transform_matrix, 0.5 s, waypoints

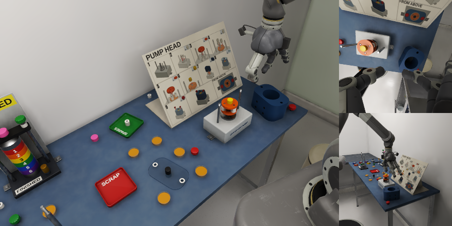R 548 -205 201, 0 0 -100, 39 -92 0, 41, tips 0 -39 164, 30 124 157, 0 26 160, -30 125 157. Base. Camera -13 329 703, 70 -23 -68, -37 -92 -7
matrix: 0.919 0.395 0.000 0.548 0.395 -0.919 0.004 -0.205 0.002 -0.004 -1.000 0.201; gripper: 0.041; thumb: 0.000 -0.039 0.164; index: 0.030 0.124 0.157; middle: 0.000 0.026 0.160; ring: -0.030 0.125 0.157
base: 0.000 0.000 0.000

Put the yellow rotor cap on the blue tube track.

matrix: 0.780 0.625 -0.008 0.545 0.625 -0.780 0.007 -0.124 -0.002 -0.011 -1.000 0.200; gripper: 0.028; thumb: 0.000 -0.027 0.158; middle: 0.000 0.024 0.160; ring: -0.030 0.124 0.157
